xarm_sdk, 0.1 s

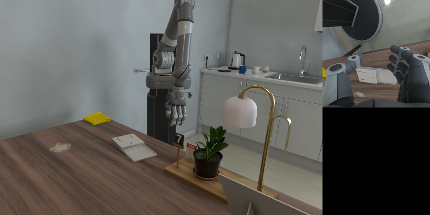R 373 64 144, -13 -13 -98, 87 46 -18, 71, tips 0 -48 176, 30 47 178, 0 47 178, -30 46 178. Base. Camera 1709 11 616, -96 -1 -29, -2 100 3
arm.set_servo_cartesian([373.0, 64.0, 144.1, -169.9, 3.0, 118.6])
arm.set_gripper_position(399)
arm.move_thumb(0.0, -47.9, 176.2)
arm.move_index(30.3, 46.7, 178.0)
arm.move_middle(0.0, 46.9, 178.4)
arm.move_ring(-30.3, 46.4, 178.2)
base.move(0.0, 0.0, 0.0)

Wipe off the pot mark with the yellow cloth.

arm.set_servo_cartesian([357.4, 30.7, 140.0, -169.0, 3.7, 104.2])
arm.set_gripper_position(400)
arm.move_thumb(0.0, -48.3, 176.3)
arm.move_index(30.3, 46.8, 177.9)
arm.move_middle(0.0, 46.8, 178.4)
arm.move_ring(-30.3, 46.8, 178.2)
base.move(-0.2, 0.0, 0.0)
